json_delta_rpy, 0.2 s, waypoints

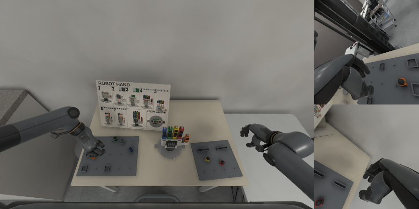R 392 -424 178, -1 0 -100, 100 -1 -1, 33, tips 17 22 124, 26 71 125, 6 72 124, -13 40 67. L 372 293 118, 17 -21 -96, 77 64 0, 33, tips 17 -23 123, 26 -72 124, 6 -72 125, -13 -40 66. Base. Head 0 53. Camera 124 1 799, 61 0 -79, 0 -100 0

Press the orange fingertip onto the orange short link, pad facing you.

{"right": {"position": {"x": -0.7, "y": -1.0, "z": -0.9}, "thumb": {"thumb_x": -0.1, "thumb_y": 0.1, "thumb_z": 0.0}, "index": {"index_x": -0.4, "index_y": -0.7, "index_z": 0.0}, "middle": {"middle_x": 0.0, "middle_y": -0.6, "middle_z": -0.1}, "ring": {"ring_x": 0.0, "ring_y": 0.0, "ring_z": 0.1}}, "left": {"position": {"x": -8.0, "y": 62.0, "z": -52.0}, "rotation": {"roll": -1.2, "pitch": -1.5, "yaw": -26.2}, "thumb": {"thumb_x": -0.9, "thumb_y": 0.6, "thumb_z": 0.0}, "index": {"index_x": 0.5, "index_y": 0.0, "index_z": 0.0}, "ring": {"ring_x": -0.2, "ring_y": -0.7, "ring_z": 0.2}}, "head": {"pan": 0.3, "tilt": -0.3}}
